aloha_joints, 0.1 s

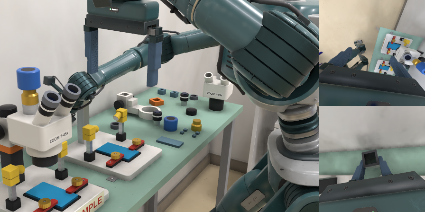R joints 74 -2 -93 57 -143 70 83, 639 26 54, 63 -12 -76, -18 -98 0, 38. L joints 151 76 -118 113 -64 112 -71, 329 366 351, 1 0 -100, 94 -35 1, 110. Torso joints 361. Base. Camera 175 1018 541, 12 -93 -35, -99 -15 4
[2.629, 1.322, -2.063, 1.975, -1.123, 1.960, -1.247, 1.00, 1.295, -0.041, -1.630, 0.994, -2.489, 1.218, 1.446, 0.34, 0.361, 0.000, 0.000, 0.000]

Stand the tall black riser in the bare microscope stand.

[2.629, 1.322, -2.063, 1.975, -1.123, 1.960, -1.247, 1.00, 1.304, -0.034, -1.625, 1.009, -2.483, 1.231, 1.444, 0.00, 0.361, 0.000, 0.000, 0.000]
